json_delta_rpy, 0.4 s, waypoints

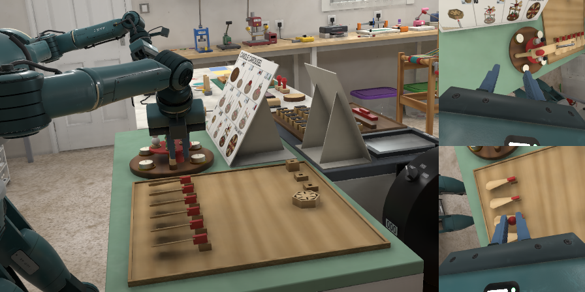R 462 -181 142, 0 47 -88, 100 0 0, 17. L 434 381 213, 25 -51 -83, -44 -82 37, 48. Base. Camera 429 -1167 450, 12 95 -29, 99 -14 -8

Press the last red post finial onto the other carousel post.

{"right": {"position": {"x": -7.5, "y": 157.1, "z": 52.1}, "rotation": {"roll": 0.1, "pitch": -0.1, "yaw": 0.0}, "grip": 0.07}, "left": {"position": {"x": -0.3, "y": 0.4, "z": -0.2}}}
